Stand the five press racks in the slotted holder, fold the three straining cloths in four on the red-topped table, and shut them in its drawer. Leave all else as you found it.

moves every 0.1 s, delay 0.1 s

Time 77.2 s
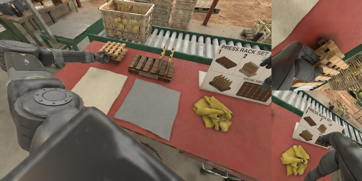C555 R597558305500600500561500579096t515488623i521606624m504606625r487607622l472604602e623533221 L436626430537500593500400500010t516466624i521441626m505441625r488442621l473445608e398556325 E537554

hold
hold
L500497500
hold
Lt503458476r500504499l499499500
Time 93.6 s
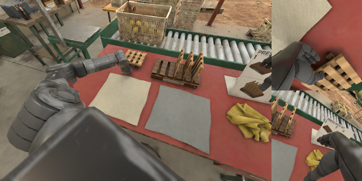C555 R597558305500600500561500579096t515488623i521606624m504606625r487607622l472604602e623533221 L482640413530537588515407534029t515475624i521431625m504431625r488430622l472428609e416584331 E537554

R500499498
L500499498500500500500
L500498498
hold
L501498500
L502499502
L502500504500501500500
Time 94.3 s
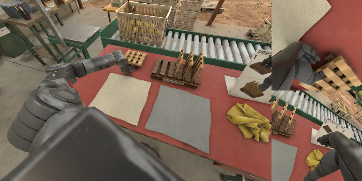C555 R597558305500600500561500579096t515488623i521606624m504606625r487607622l472604602e623533221 L481640414530538588513407535029t515475624i521431625m504431625r488430622l472428609e416584331 E537554

L502499505
L501499505
L502498504
L502499504
L502499505
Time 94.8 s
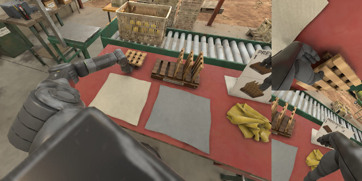C555 R597558305500600500561500579096t515488623i521606624m504606625r487607622l472604602e623533221 L482641416531538587513407535029t515475624i521431625m504431625r488430622l472428609e418585332 E537554

L502499505
L502498505
L502498504
L502498504
L502498504
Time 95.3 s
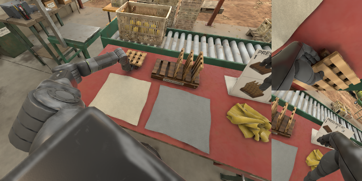C555 R597558305500600500561500579096t515488623i521606624m504606625r487607622l472604602e623533221 L483641419531538587513407535029t515475624i521431625m504431625r488430622l472428609e420585333 E537554

L503498504
L502498504
L502498504
hold
hold
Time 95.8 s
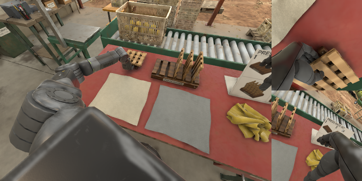C555 R597558305500600500561500579096t515488623i521606624m504606625r487607622l472604602e623533221 L484641422531538587513407535029t515475624i521431625m504431625r488430622l472428609e423586334 E537554

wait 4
L501498499
hold
hold
hold
L500497499501501499500
L500495499502501498500m501500500
L500494499504500498500
L500493499505500498500m501501500
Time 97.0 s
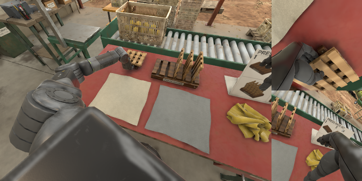C555 R597558305500600500561500579096t515488623i521606624m504606625r487607622l472604602e623533221 L484640422533536587512407534030t515475624i521431625m504430625r488430622l472428609e422586334 E537554

L500492499506500498500r500501500
L499492499506500498500m500501500
L499494498506500498500
L499494497506500498500m499501500
L500495497506500498500
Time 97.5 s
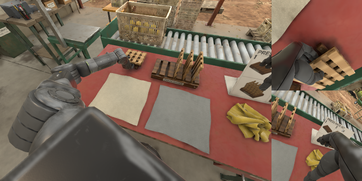C555 R597558305500600500561500579096t515488623i521606624m504606625r487607622l472604602e623533221 L484637422534527590509404525030t515475624i521431625m505431625r488430622l472428609e419586332 E537554

L500495497506500498500
L500496497505500498500i501501501
L500497498504500499500
L500497498
Li500501500
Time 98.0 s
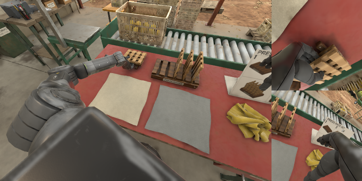C555 R597558305500600500561500579096t515488623i521606624m504606625r487607622l472604602e623533221 L484636422534517592506402516029t515475624i522431626m504431625r488430622l472428609e417586330 E537554

Li499501499
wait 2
Lt500496501m500506500r500505500l500505500
Lt500496500m500505500
Lt500496500m501500500r500505500l500505500
Lt500495500m500498500r500506500l500505500
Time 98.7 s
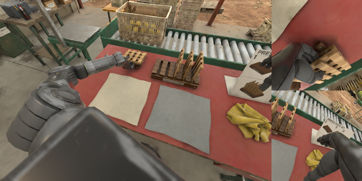C555 R597558305500600500561500579096t515488623i521606624m504606625r487607622l472604602e623533221 L484636422534517592506401516025t515473625i521432625m504434626r488434622l472432609e416586330 E537554

Lr500501500l500505500
Lt500496500m500499500l500505500
Lt500495500l500505500
Lt500495500l500501500
Lt500496500l500499500
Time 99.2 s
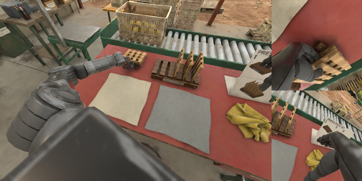C555 R597558305500600500561500579096t515488623i521606624m504606625r487607622l472604602e623533221 L484636422534517592506401516020t515467624i521432625m504432626r487435622l472439609e416586330 E537554

Lt500495500
Lt500495500
hold
Lt501485494i500508498m500505498r500504499l500498500
Lt504470484i500516495m500510496r501507498
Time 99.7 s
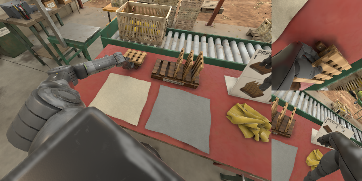C555 R597558305500600500561500579096t515488623i521606624m504606625r487607622l472604602e623533221 L484636422534517592506401516014t515461625i521432625m504432626r487433623l472438609e416586330 E537554

Lt506460474i499523492m500513495r501509497l500498500
Lt506462475
Lt505463476i499523491m501513495l500502500
Lt505464477i500525491
Lt504465478
